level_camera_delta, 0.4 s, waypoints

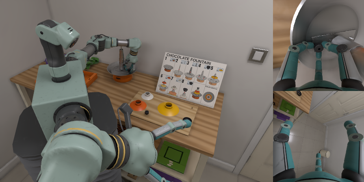R 73 373 270, 69 57 44, 70 -36 -62, 142, tips 0 -82 147, 71 41 147, -71 41 147. L -57 729 1283, -23 97 10, -97 -23 -3, 22, tips 0 19 147, 15 -15 145, -15 -8 144. Camera 820, 0 59 81, 100 0 0

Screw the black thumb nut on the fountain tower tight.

R500500500 L499500501518425492509t500505500i504498500m497499500
